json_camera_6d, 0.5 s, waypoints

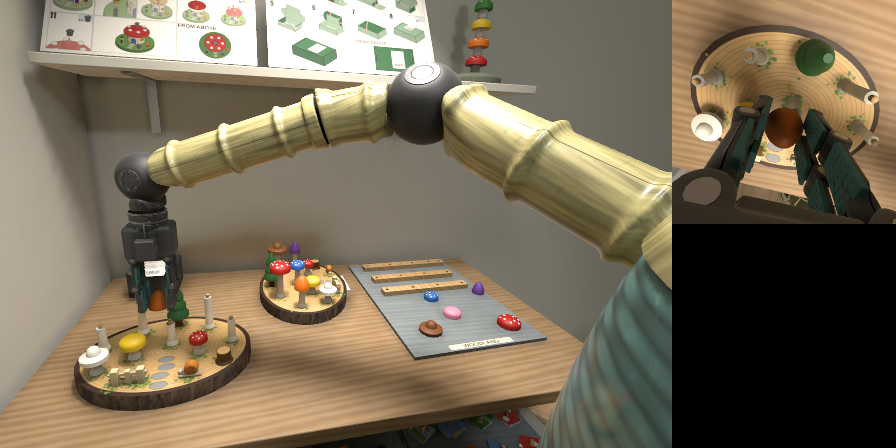R -340 140 672, -3 96 28, 97 -4 24, 35. Base. Camera 480, 4 -96 -29
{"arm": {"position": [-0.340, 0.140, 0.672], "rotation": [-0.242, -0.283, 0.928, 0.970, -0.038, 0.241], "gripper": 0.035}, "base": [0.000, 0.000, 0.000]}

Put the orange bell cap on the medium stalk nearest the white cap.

{"arm": {"position": [-0.444, 0.154, 0.656], "rotation": [-0.243, -0.285, 0.927, 0.969, -0.035, 0.243], "gripper": 0.000}, "base": [0.000, 0.000, -0.001]}
